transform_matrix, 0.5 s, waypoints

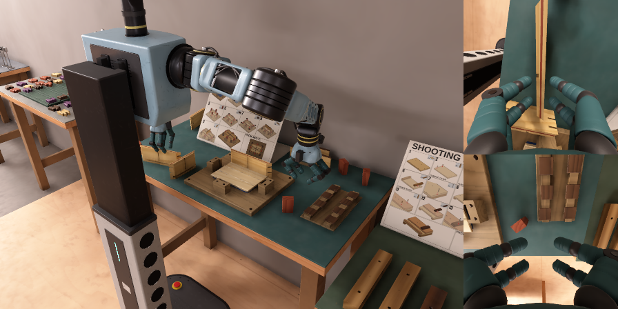R 259 -453 150, 0 0 -100, 0 -100 0, 32, tips 19 -24 109, 19 24 110, -19 24 109, -19 -25 109. L 220 180 84, 0 0 -100, 96 29 0, 26, tips 19 21 131, 19 -21 131, -19 -21 131, -19 21 131. Base. Camera -592 -915 781, 65 58 -49, 65 -76 -4
right matrix: 1.000 0.002 0.000 0.259 0.002 -1.000 0.003 -0.453 0.000 -0.003 -1.000 0.150; gripper: 0.032; thumb: 0.019 -0.024 0.109; index: 0.019 0.024 0.110; middle: -0.019 0.024 0.109; ring: -0.019 -0.025 0.109
left matrix: -0.289 0.957 -0.002 0.220 0.957 0.289 -0.001 0.180 0.000 -0.002 -1.000 0.084; gripper: 0.026; thumb: 0.019 0.021 0.131; index: 0.019 -0.021 0.131; middle: -0.019 -0.021 0.131; ring: -0.019 0.021 0.131
base: 0.000 0.000 0.000

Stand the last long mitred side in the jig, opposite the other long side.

right matrix: 1.000 -0.001 -0.002 0.260 -0.001 -1.000 0.009 -0.454 -0.002 -0.009 -1.000 0.150; index: 0.019 0.023 0.109; middle: -0.019 0.025 0.109; ring: -0.019 -0.023 0.109
left matrix: -0.288 0.958 -0.001 0.220 0.958 0.288 -0.001 0.180 -0.001 -0.001 -1.000 0.062; index: 0.019 -0.022 0.131; middle: -0.019 -0.022 0.131
